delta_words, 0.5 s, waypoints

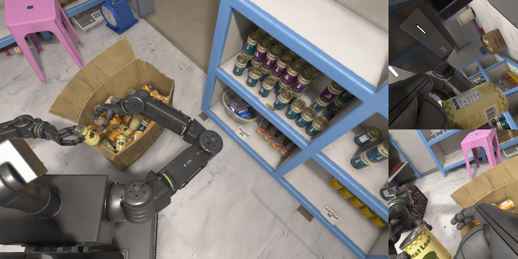R -313 827 438, -61 47 -64, -54 34 77, 72, tips 13 -3 105, 20 81 105, 5 82 106, -8 33 56, -18 33 50. L -375 833 395, 91 10 41, -42 26 87, 47, tips 13 -9 104, 20 -69 105, 5 -68 105, -8 -35 47, -18 -35 43. Base. Camera 1364, 6 89 45, 100 -7 0

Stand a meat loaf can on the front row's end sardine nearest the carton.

R left 39 down 30 near 40 tipnear 2 cw 1 tipleft 2 close 13t500506500i500491500m500493500r500500500l500500499 L right 0 close 15t503465490i498519497m500517496r500500500l500500500
